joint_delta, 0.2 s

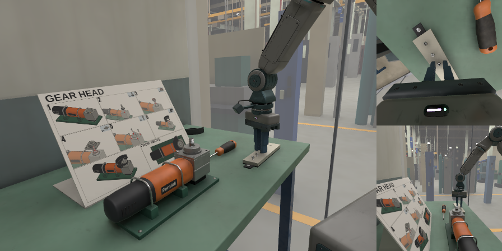R joints 16 31 15 117 -14 34 -77, 501 -28 33, 0 0 -100, 100 -8 0, 19. Torso joints 519. Base. Camera -12 522 313, 85 -46 -25, -49 -87 -6

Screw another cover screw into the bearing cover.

R499502499500499497501500 B500500500
